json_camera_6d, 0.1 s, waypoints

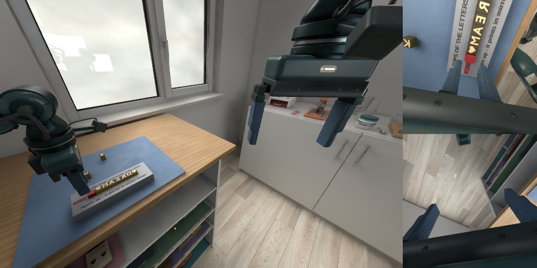R 149 6 229, 0 88 48, -100 -3 5, 110. L -301 130 340, 0 87 49, 69 35 -63, 28. Base. Camera 358, 0 -88 -48
{"right": {"position": [0.149, 0.006, 0.229], "rotation": [-0.057, 0.479, -0.876, -0.998, -0.029, 0.049], "gripper": 0.110}, "left": {"position": [-0.301, 0.130, 0.340], "rotation": [0.724, -0.338, 0.601, 0.689, 0.352, -0.633], "gripper": 0.028}, "base": [0.000, 0.000, 0.000]}

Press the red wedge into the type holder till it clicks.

{"right": {"position": [0.149, 0.006, 0.229], "rotation": [-0.057, 0.479, -0.876, -0.998, -0.029, 0.050], "gripper": 0.110}, "left": {"position": [-0.315, 0.094, 0.274], "rotation": [0.727, -0.334, 0.600, 0.687, 0.361, -0.631], "gripper": 0.028}, "base": [0.000, 0.000, 0.000]}
